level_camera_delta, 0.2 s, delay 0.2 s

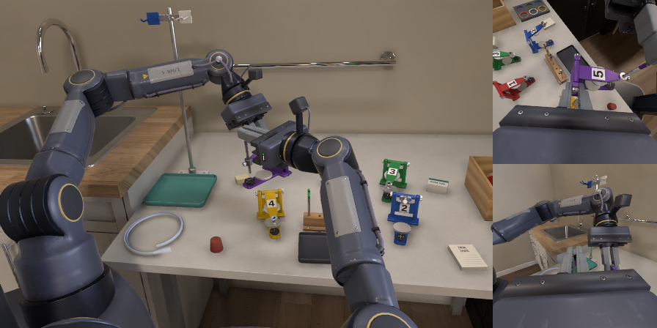R -23 327 792, -69 1 72, 72 -7 69, 6. L 22 402 885, 46 74 -49, -73 0 -69, 11. Camera 615, -3 45 89, 100 7 0

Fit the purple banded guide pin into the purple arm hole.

R508487506490500512501 L500500500500500500489
